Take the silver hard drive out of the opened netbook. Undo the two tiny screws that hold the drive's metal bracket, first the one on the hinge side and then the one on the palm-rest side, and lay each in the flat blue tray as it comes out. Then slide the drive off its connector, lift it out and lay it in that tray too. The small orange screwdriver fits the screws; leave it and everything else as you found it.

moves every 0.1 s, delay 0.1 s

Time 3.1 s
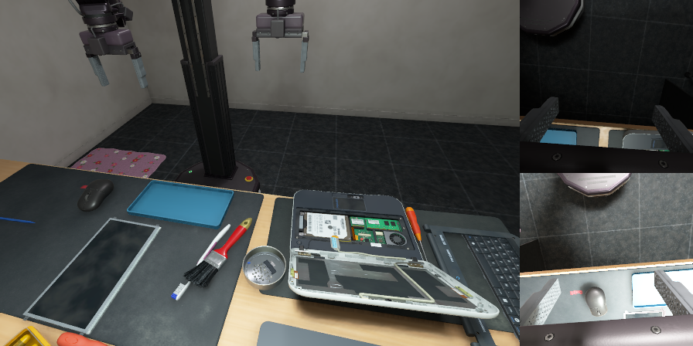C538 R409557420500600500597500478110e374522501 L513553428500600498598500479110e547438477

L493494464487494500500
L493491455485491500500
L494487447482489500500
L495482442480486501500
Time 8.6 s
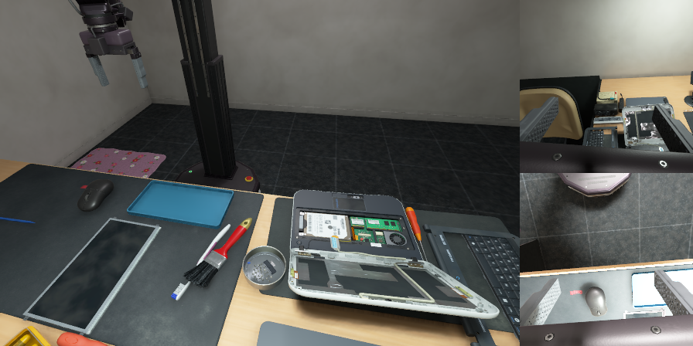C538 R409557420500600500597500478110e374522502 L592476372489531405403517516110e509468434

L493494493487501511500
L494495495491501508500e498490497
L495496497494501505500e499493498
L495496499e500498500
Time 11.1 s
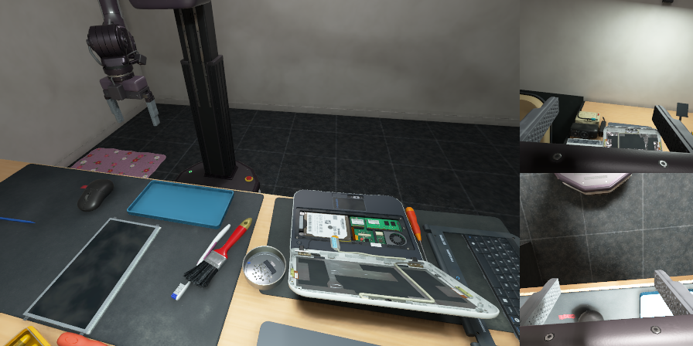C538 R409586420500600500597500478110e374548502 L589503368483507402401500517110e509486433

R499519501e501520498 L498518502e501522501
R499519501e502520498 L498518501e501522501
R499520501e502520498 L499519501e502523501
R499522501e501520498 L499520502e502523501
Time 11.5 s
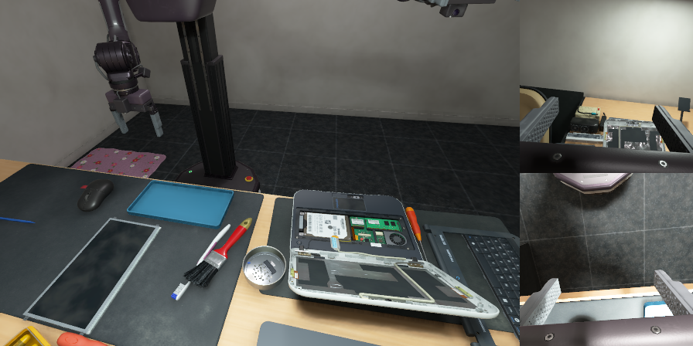C538 R409594420500600500597500478110e374557502 L589512368483507402401500517110e508496433

R500521501e501520498 L499520502e502523501
R500519501e501520497 L499519501e501522501
R499520501e501520498 L499520501e501523501
R499520501e501520498 L498519502e501523501
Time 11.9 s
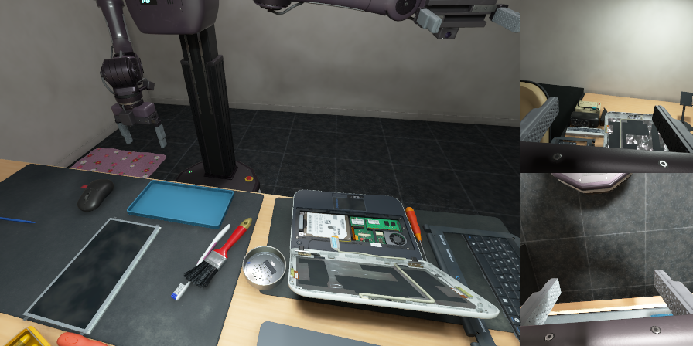C538 R409604420500600500597500478110e374566502 L589521368484507402401500517110e509505433

R499521501e501520498 L499520502e502523501
R499520501e501520498 L499519501e502522501
R499519501e501520498 L499518501e501522501
R500520501e501520498 L499519501e501523501
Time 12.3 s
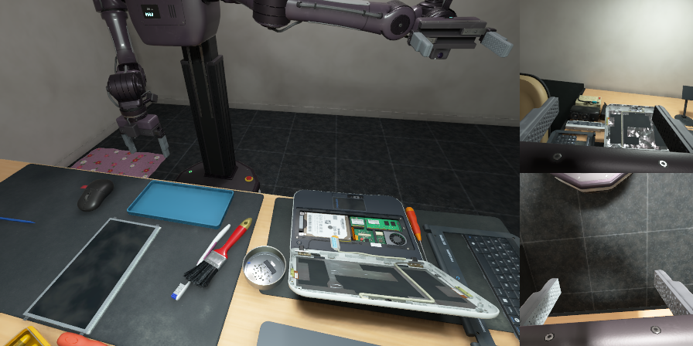C538 R409613420500600500597500478110e374576502 L589530368483507402401500517110e509514433

R500521501e501520498 L499521502e502523501
R499520501e501520498 L499520502e502522501
R499520501e501520499 L499519502e501522501
R499519501e501520498 L499518501e501522501
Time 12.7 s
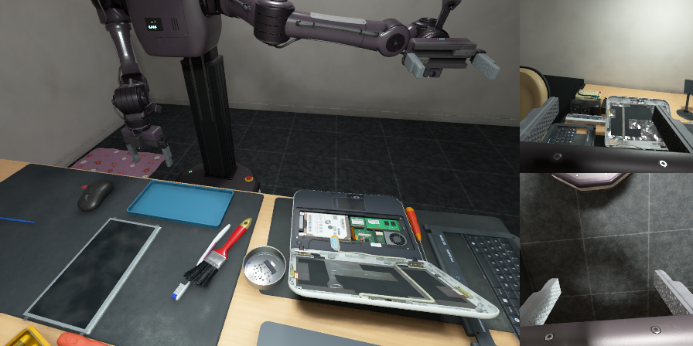C538 R409623420500600500597500478110e374585502 L589540368484507402401500517110e509524433

R500520501e501520498 L498519501e501522501
R500520501e501520498 L499519501e501522501
R499521501e501520499 L499521502e502523501
R499520501e501520499 L499520502e502523501
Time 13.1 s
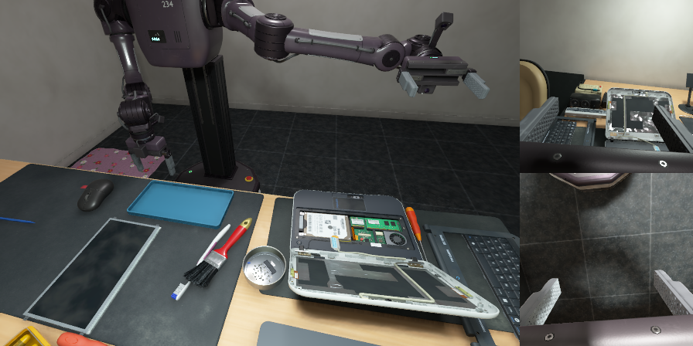C538 R409632420500600500597500478110e374594502 L589549368483507402401500517110e509533433

R499519501e501520498 L499518501e501522501
R500520501e501520498 L499519501e501522501
R500521501e501520498 L499519501e501522501
R499520501e501520499 L499519501e501523501
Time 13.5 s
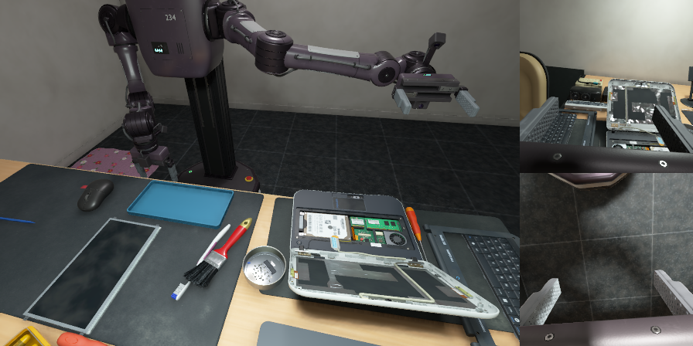C538 R409641420500600500597500478110e374603502 L589558368483507402401500517110e509542433

R499519501e501520498 L499519501e501522501
R500520501e501520498 L499520502e501522501
R499520501e501520498 L499518502e501522501
R499517501e501520498 L499516501e501522501
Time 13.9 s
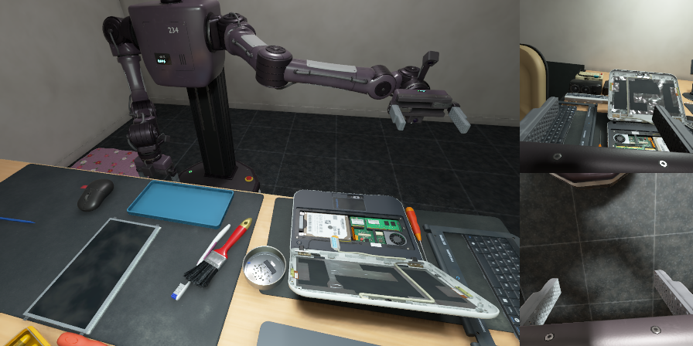C538 R409650420500600500597500478110e374613502 L589567368484507402401500517110e509551433

R499513500e501519497 L499513501e501520501
R500510500e501514497 L499510501e501515501
R500508501e501508498 L499507501e501510501
R500505501e501504499 L499503502e501506501
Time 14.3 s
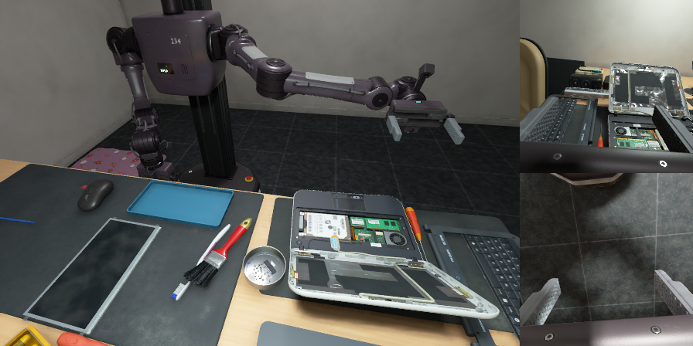C538 R409656420500600500597500478110e374621501 L589573368483507402401500517110e508559433

Le501503501
L499499501
hold
hold
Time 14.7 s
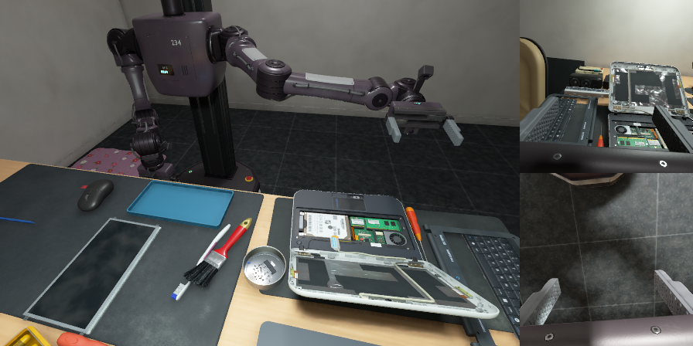C538 R409657420500600500597500478110e374622501 L589574368483507402401500517110e508560433

hold
R499503501 L499502502
R499510501e501509499 L499510502e502512501
R499518501e501518499 L499518501e502521501
R500523501e501522499 L499523500e501524501
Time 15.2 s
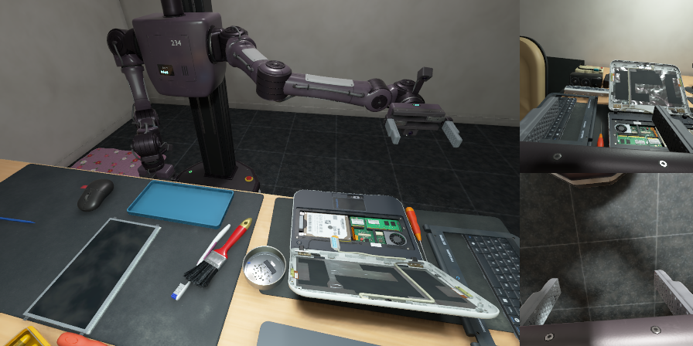C538 R409659420500600500597500478110e374623502 L589576368483507402401500517110e509562433

R500523500e501521499 L499522501e501523501
R499521501e500520499 L499519502e501523501
R499514501e500519497 L499513501e501520501
L499505501
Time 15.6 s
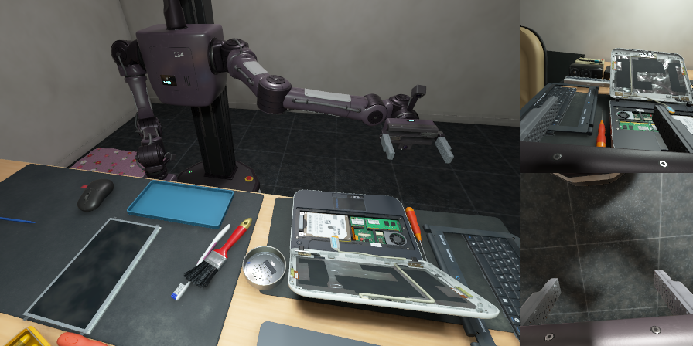C538 R409669420500600500597500478110e374633502 L589586368484507402401500517110e509572433

hold
hold
R500501501
hold
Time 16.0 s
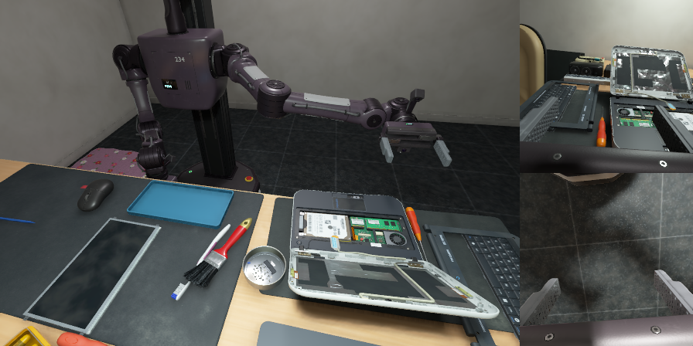C538 R409670420500600500597500478110e374636501 L589588368483507402401500517110e508574433

L500500501500500500460
L500503501500500500460
L499507500500500500460
L499514499
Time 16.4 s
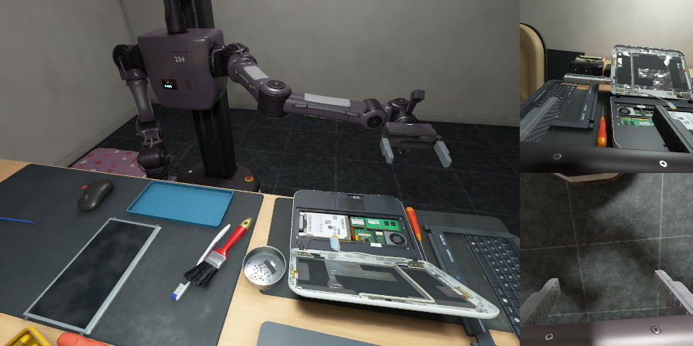C538 R409671420500600500597500478110e374636501 L589589368483507402401500517110e509574433

L499520498500500500460
L500524498500499500460
L500525498500499500460
L499526498500500500469
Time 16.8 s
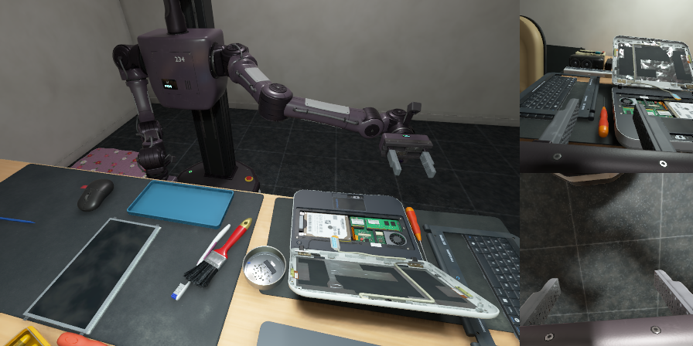C538 R409671420500600500597500478110e374636501 L589597367484507402401500516056e510577434

L499526497
L500523497
L499519497
L499513496
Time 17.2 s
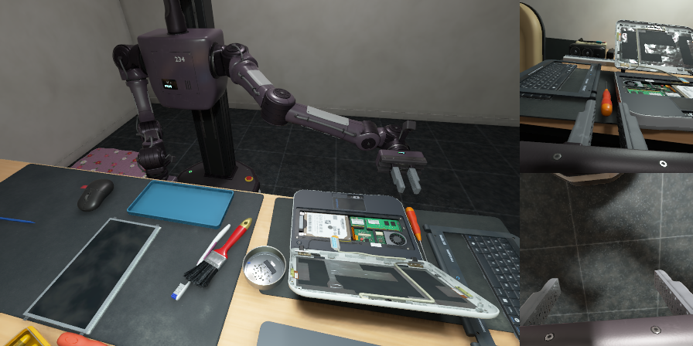C538 R409671420500600500597500478110e374636501 L589609365484507402401500516025e512582436

L499508495
L498504495
L498502495
L498500496
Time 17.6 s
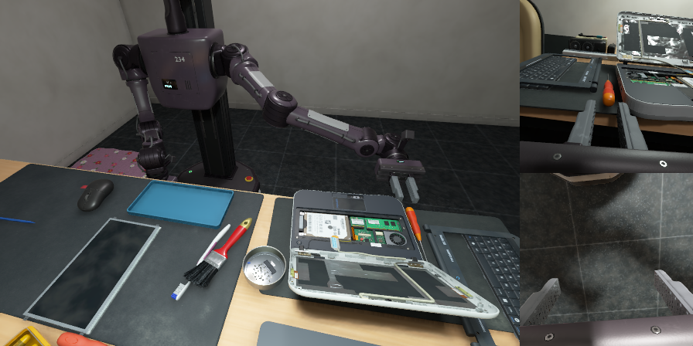C538 R409671420500600500597500478110e374636501 L589614363484507402401500516025e513584437

L499499498
hold
hold
hold
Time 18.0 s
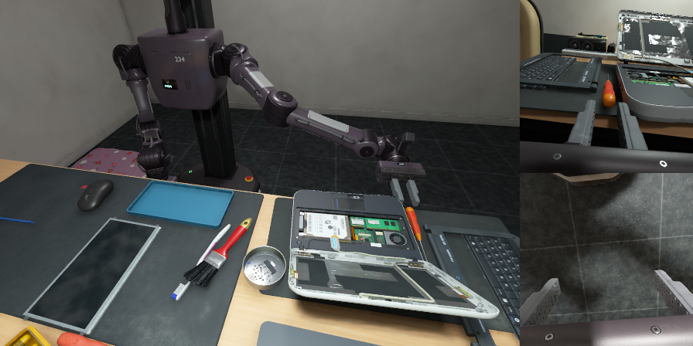C538 R409671420500600500597500478110e374636501 L589614361484507402401500516025e513584437

L498498498
L497498495
L496498493
L497498492
L497498491
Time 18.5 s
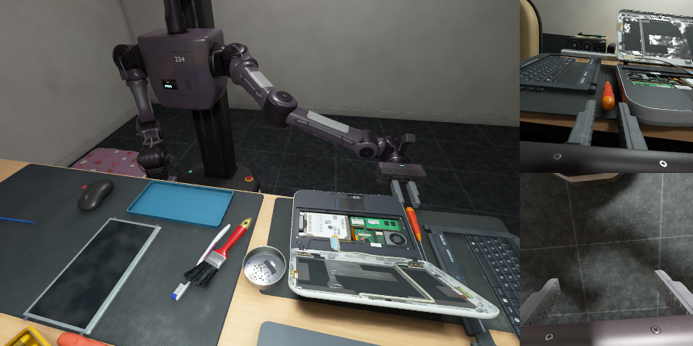C538 R409671420500600500597500478110e374636501 L588614359484507402401500516025e513584437

L498498492
L498498493
L498498495
L499498497
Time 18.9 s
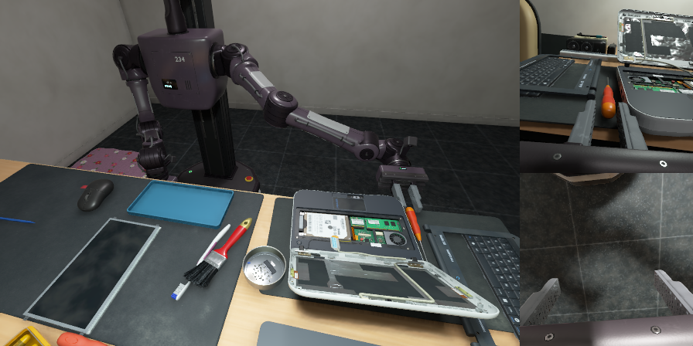C538 R409671420500600500597500478110e374636501 L587614355484507402401500516025e514584438

L501498499
L503499501
L503499501
L501499499
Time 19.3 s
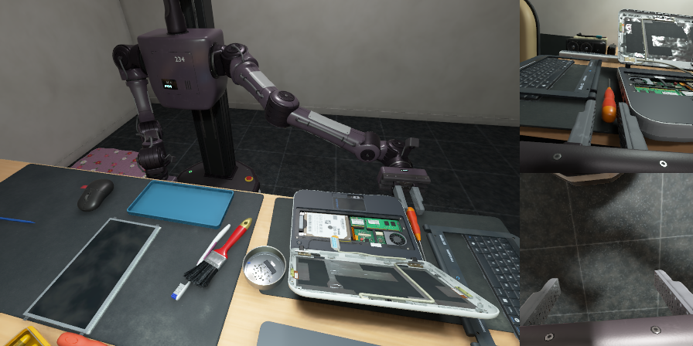C538 R409671420500600500597500478110e374636501 L588614354484507402401500516025e515585439

L498498497
L497498496
L497498494
L497499493
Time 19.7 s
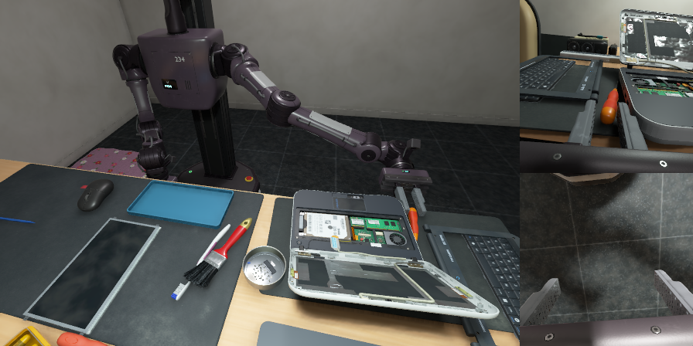C538 R409671420500600500597500478110e374636501 L588614352484507402401500516025e516585439

L498499493
L498498494
L498498496
L498498498
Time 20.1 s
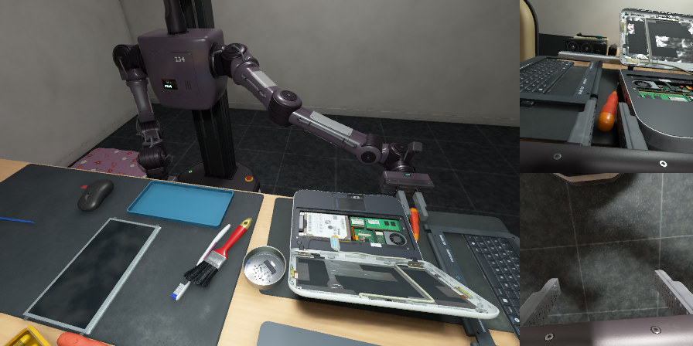C538 R409671420500600500597500478110e374636501 L587614349484507402401499516025e517585440

hold
hold
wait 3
L497498501
hold
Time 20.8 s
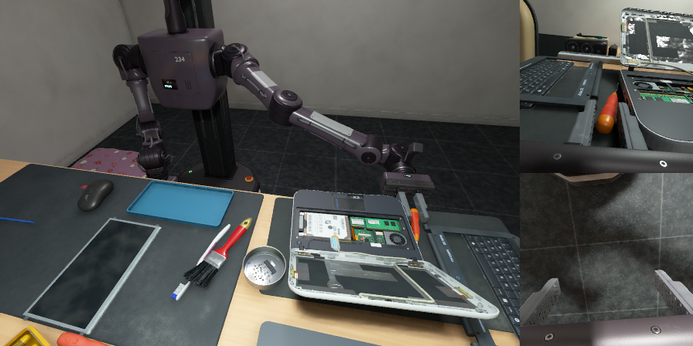C538 R409671420500600500597500478110e374636501 L587614348484507402401500516025e518585440

hold
L497498500499500499476
hold
L497498501500500500500
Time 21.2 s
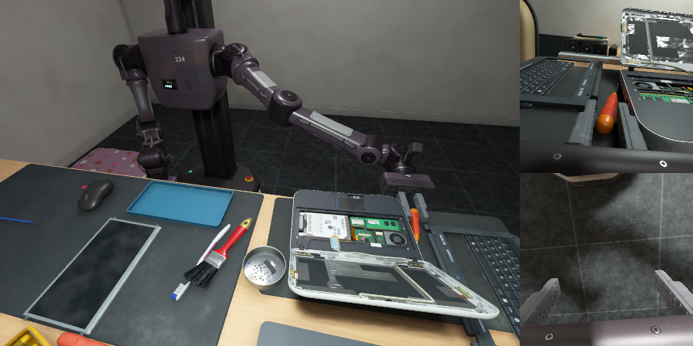C538 R409671420500600500597500478110e374636501 L587614348484507402401500516024e517585440

hold
hold
hold
hold
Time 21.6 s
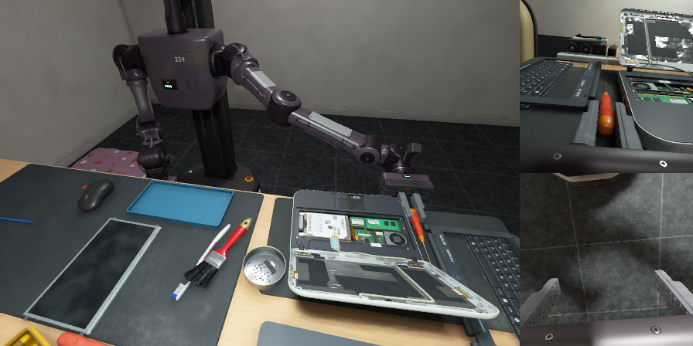C538 R409671420500600500597500478110e374636501 L586614348484507402401500516017e516585439

L500499502
hold
hold
hold
hold
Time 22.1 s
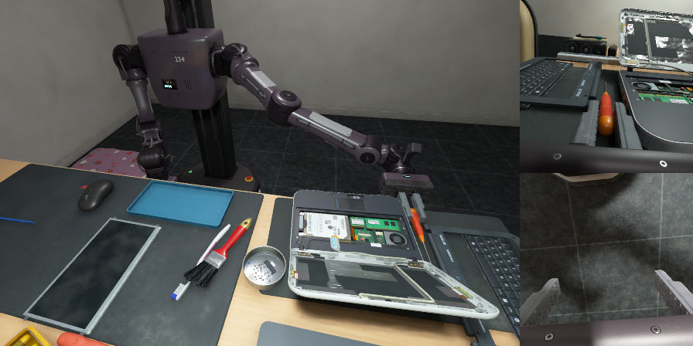C538 R409671420500600500597500478110e374636501 L587614348484507402401500516017e517585440

L500498502
L501499502
hold
hold
hold
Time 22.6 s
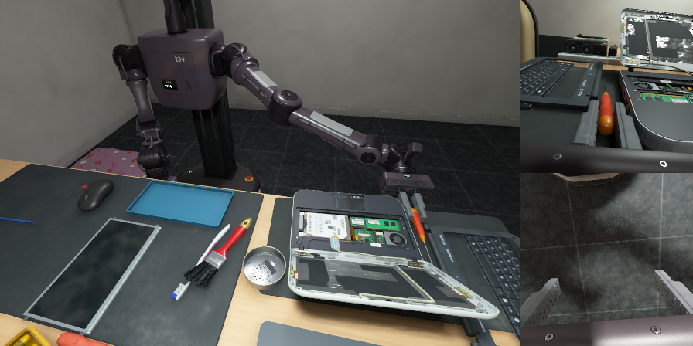C538 R409671420500600500597500478110e374636501 L587614348484507402401500516017e518585440

R499499501 L499497501
R499495501e501495499 L499494501e503499503
R499489501e501489499 L498488501e503494504
R500484501e501484499 L498483502e503487503
R500481501e501481499 L498479502e503482502
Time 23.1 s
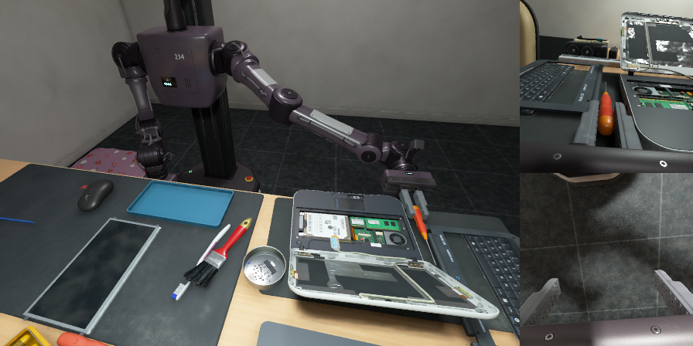C538 R409667420500600500597500478110e374634501 L587611348484507402401500516017e518583440

R500476501e501479498 L498475501e502479501
R499472501e501478497 L498471501e501477500
R499475500e501478497 L499473502e502478501
R499479500e501479498 L499477502e503480503
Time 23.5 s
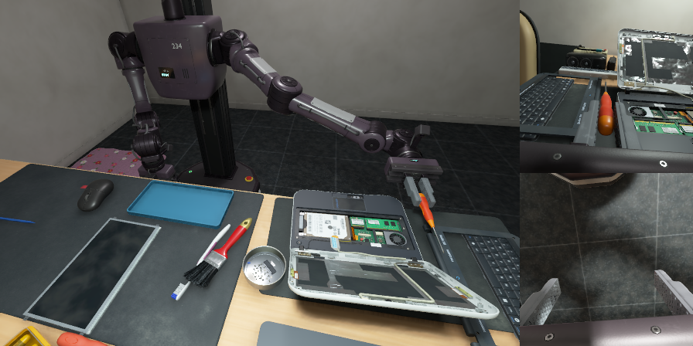C538 R409657420500600500597500478110e374625501 L587600348484507402401500516017e517574440

R500480501e501479499 L499479502e503481503
R500479501e501479499 L499478501e503480503
R500478501e501479498 L498477501e503480502
R499478501e501479498 L498476502e502480502
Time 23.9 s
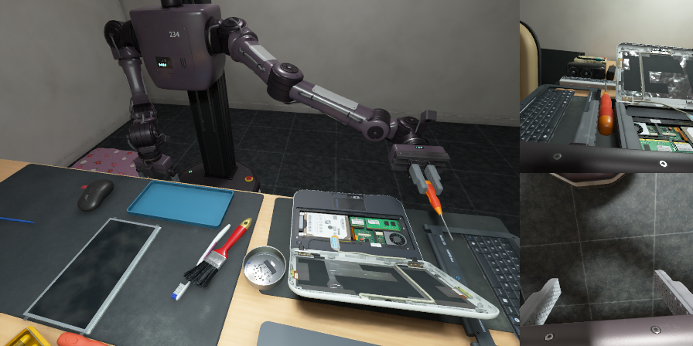C538 R409648420500600500597500478110e374615501 L587591348484507402401500516017e517565440

R499479501e501479499 L498478502e503481503
R499479501e501479499 L499478502e504481503
R500478501e501479498 L499478502e504480503
R500478501e501479498 L499477502e503480502
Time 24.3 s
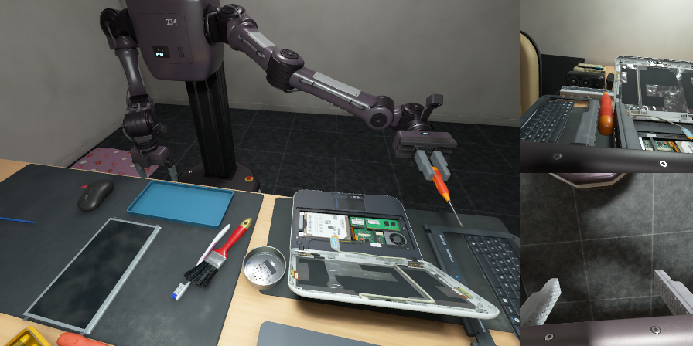C538 R409639420500600500597500478110e374606501 L587582348484507402401500516017e517555440

R499480501e501479498 L498479501e503481503
R499480501e501479498 L498478501e503481503
R499480501e501479498 L498478502e504481503
R499478501e501478498 L499476502e503480503
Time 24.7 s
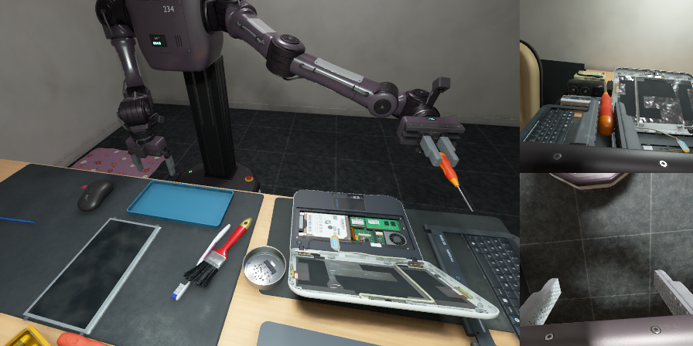C538 R409630420500600500597500478110e374597501 L587573348484507402401500516017e517546440

R499478501e501478498 L499477502e503480503
R500478501e501478498 L498477502e503480503
R500479501e501478498 L498478502e504480503
R499482501e501478499 L498481501e505481505
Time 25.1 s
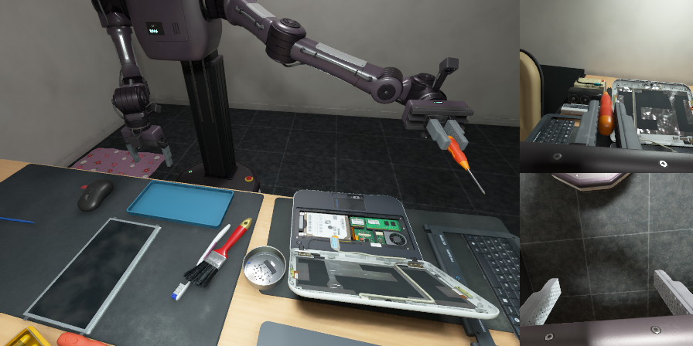C538 R409620420500600500597500478110e374588501 L587563348484507402401500516017e517537440

R499488501e501482500 L499486501e506486505
R499493501e501490499 L499491502e505493504
Le503499503
hold
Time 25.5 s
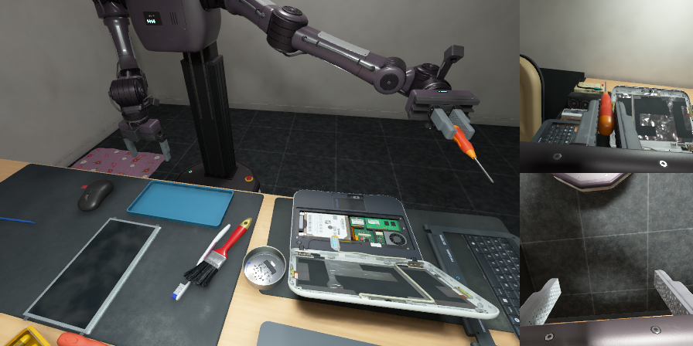C538 R409616420500600500597500478110e374580502 L588559348484507402401500516017e518530441

hold
hold
L495497500501502498500
L491497497502504497500
L487496495504505495500
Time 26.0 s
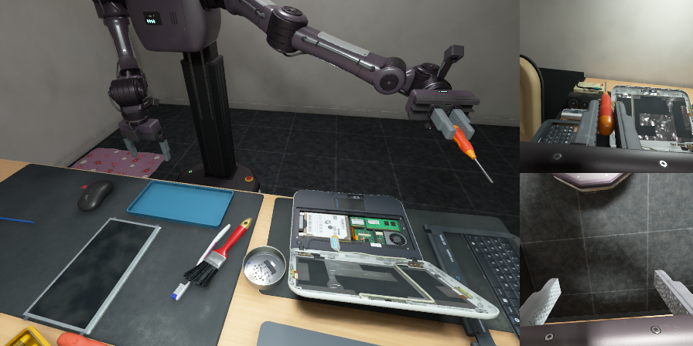C538 R409616420500600500597500478110e374580502 L587559348483508402401501517017e518530441

L484496494505506493500
L480496492506508492500
L477497491507509491500
L474498490509510490500
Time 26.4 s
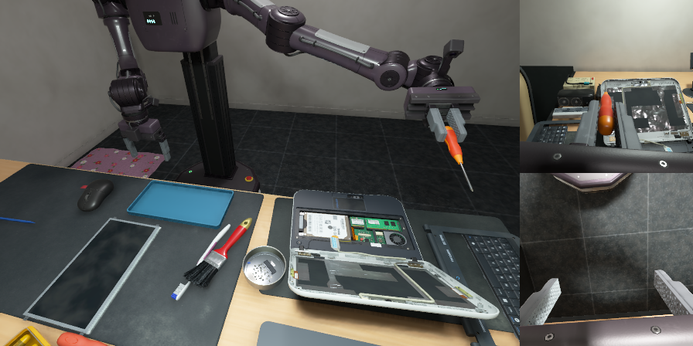C538 R409616420500600500597500478110e374580502 L581558344475517405404509527017e516530440

L471499489510511488500
L468500489510513487500
L466502490511514487500
L464504492512514486500
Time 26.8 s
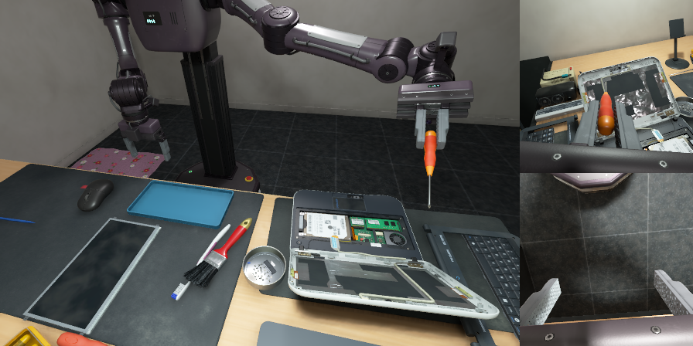C538 R409616420500600500597500478110e374580502 L568558339464536414413521545017e513530438

L463505493513514485500
L462507493513514485500
L463509495513514485500
L464511498514514484500
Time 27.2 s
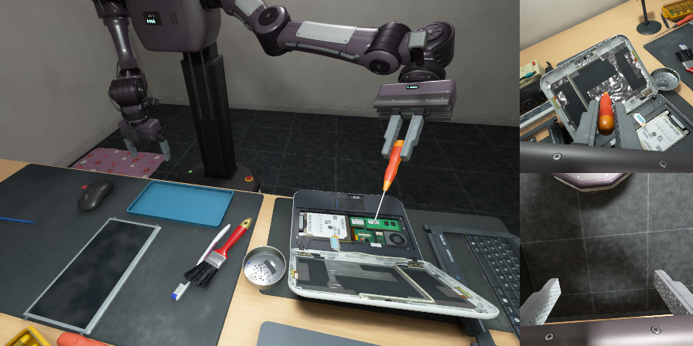C538 R409616420500600500597500478110e374580502 L553562335459560431431528566017e509530436

L466511500514513484500
L467512502513513485500
L469513504513512485500
L473512505513511485500
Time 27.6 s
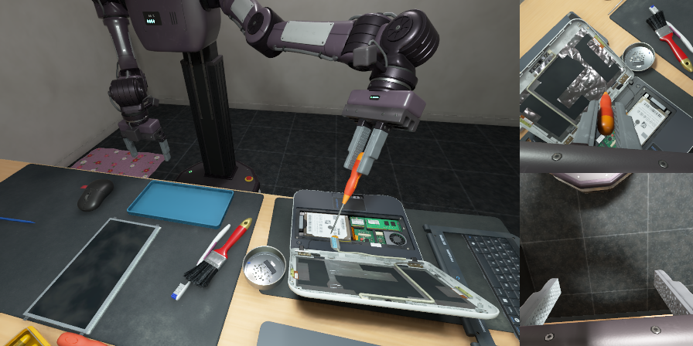C538 R409616420500600500597500478110e374580502 L538567335464581454454527584017e505531434

L475511506513511485500
L479510507511510486500
L481509508510508487500
L483508507509507488500
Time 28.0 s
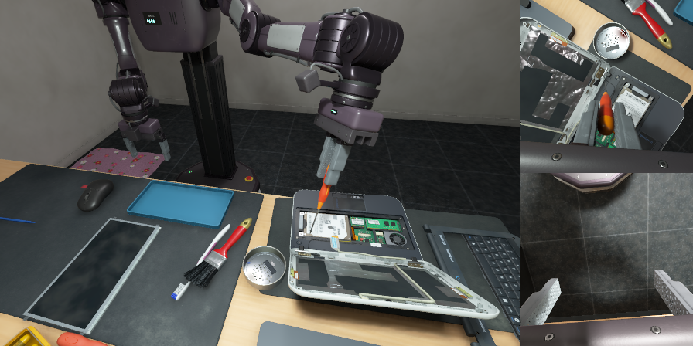C538 R409616420500600500597500478110e374580502 L528573336480595475474519595017e500532432

L486507507508507489500
L489505507507506491500
L490504507506504492500
L492502506504503494500
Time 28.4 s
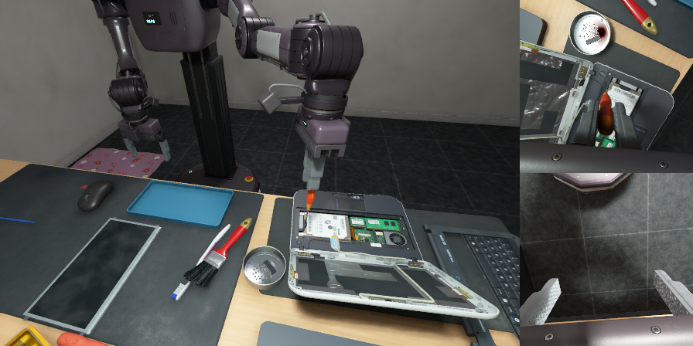C538 R409616420500600500597500478110e374580502 L522577339495599488487511599017e498532432

L494502505503503496500
L497500504502501498500
L498498503501500499500
L499498502
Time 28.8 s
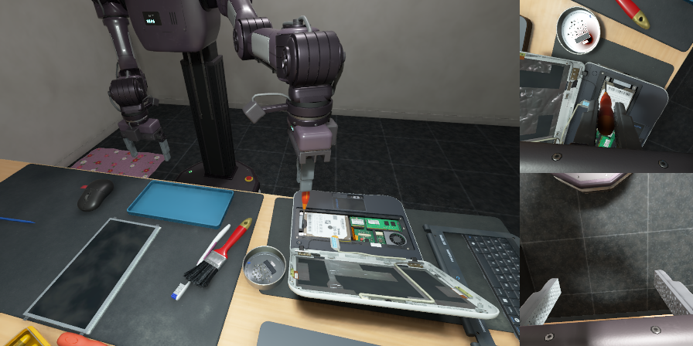C538 R409616420500600500597500478110e374580502 L520579340501600493491507599017e496533431

hold
hold
hold
hold
L498498504
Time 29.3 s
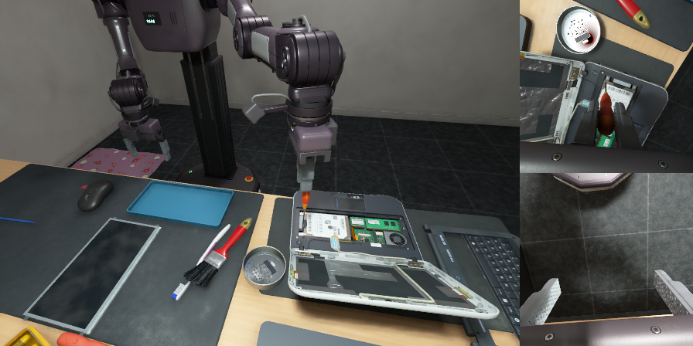C538 R409616420500600500597500478110e374580502 L520579340502600494491506599017e496532431

hold
hold
hold
L499499503500523498500
